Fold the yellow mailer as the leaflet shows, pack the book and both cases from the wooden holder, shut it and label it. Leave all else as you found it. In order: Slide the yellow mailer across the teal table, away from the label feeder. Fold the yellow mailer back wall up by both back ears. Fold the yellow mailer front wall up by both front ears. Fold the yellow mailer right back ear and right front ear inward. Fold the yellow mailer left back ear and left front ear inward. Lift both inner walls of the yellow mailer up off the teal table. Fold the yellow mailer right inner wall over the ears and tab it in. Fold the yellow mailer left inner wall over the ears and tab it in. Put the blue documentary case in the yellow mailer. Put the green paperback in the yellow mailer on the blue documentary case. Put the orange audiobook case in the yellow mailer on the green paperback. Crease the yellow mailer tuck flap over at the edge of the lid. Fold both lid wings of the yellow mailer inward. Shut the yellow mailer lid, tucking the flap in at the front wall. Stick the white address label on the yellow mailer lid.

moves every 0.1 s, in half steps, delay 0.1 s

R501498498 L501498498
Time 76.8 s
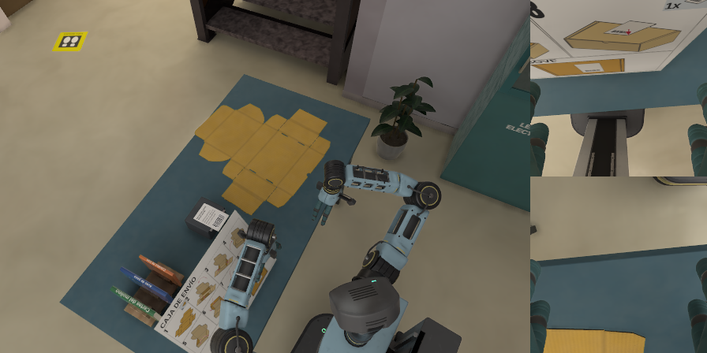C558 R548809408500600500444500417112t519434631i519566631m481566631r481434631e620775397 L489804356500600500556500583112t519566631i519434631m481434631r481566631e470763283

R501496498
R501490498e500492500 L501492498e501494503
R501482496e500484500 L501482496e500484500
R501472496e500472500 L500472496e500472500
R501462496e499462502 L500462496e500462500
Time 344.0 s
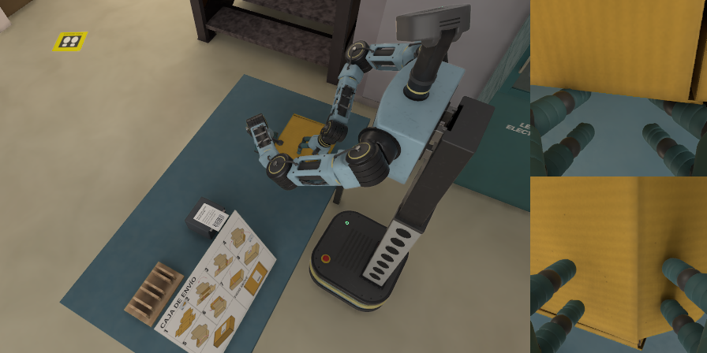C558 R535815473464591520579541454065t518461631i519542631m481545631r481462631e584739527 L493823490516595527452531418040t518528631i519472631m481472631r481528631e509747406

R488472508495502491500e494474510
R491470507495500491500i500499500m500496500r500499500
R491470507494500489500i500497500m500495500 Lt500500499
R489470506494500489500t500502500i500495500m500495500r500501500 Li500499500
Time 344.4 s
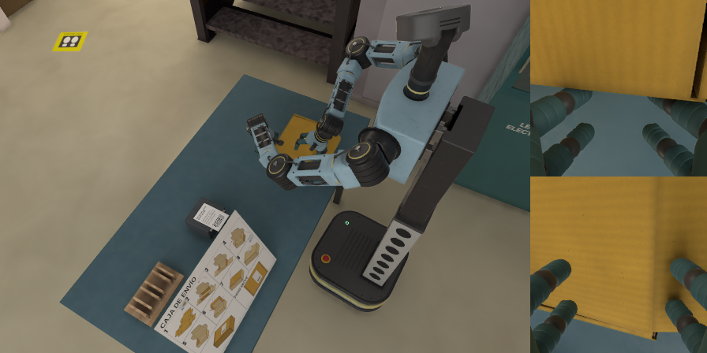C558 R534811474468593518580536453073t518457631i519546631m481546631r481457631e583736528 L494823490516595527452531418039t518528632i519473630m481472631r481528631e509747406

R489470506494500487500t500506500i500492500m500492500r500508500
R488470508494500489500t500513499i500482499m500482499r500519498 Li500499501
R489474506494500489500t500520497i500472496m500472496r500530494
R488476508t500517497i500475495m500475495
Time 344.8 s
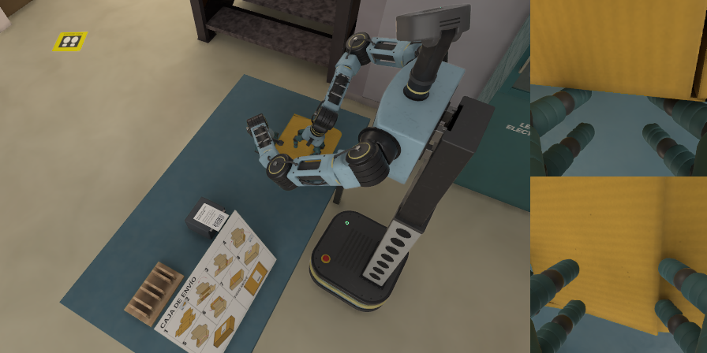C558 R531806475476596514583528451043t518470630i519529630m481529630r481474630e583732530 L494823490516595527452531418040t518528631i519472631m481472631r481528631e509747406

R489480506t500493501i500509501m500508501r500489501
R489484506500500500500t500490502i500514502m500513502r500484503
R492490503502500505500t500489502i500517503m500516503r500482504
R494496504505500509500t500498500m500505501r500494501
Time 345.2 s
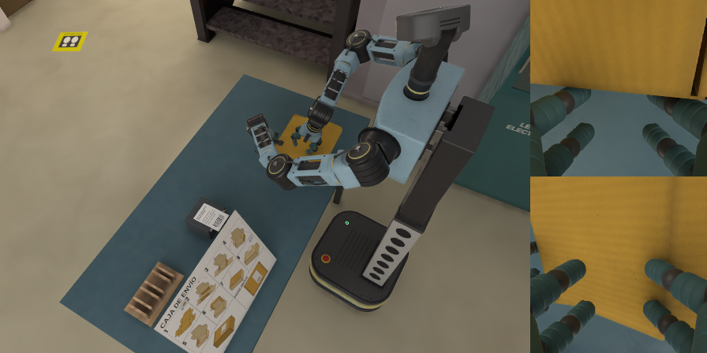C558 R529803476477596514583527451048t518466631i519531631m481531631r481468631e582730530 L494823490516595527452531418040t518528631i519472631m481472631r481528631e509747406

R497498501508500512500i500506500
R497500501508500512500t500501500
R500500500504500510500i500503500
R500500500
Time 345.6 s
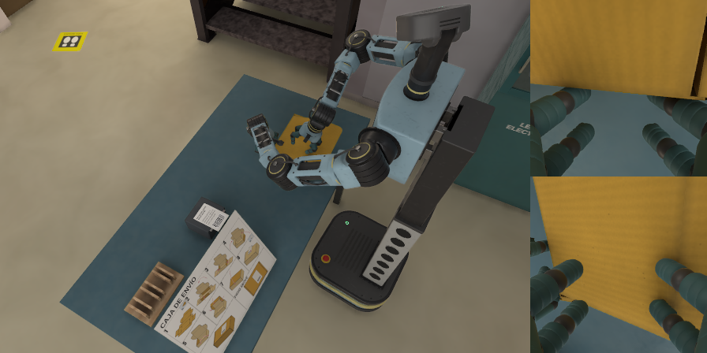C558 R528803477471594517581534452053t518466631i519536631m481533631r481467631e582730530 L494823490516595527452531418040t518528631i519472631m481472631r481528631e509747406

Ri500501501
Ri500500501
hold
Ri500499500
Ri500498500
hold
L502500501
hold
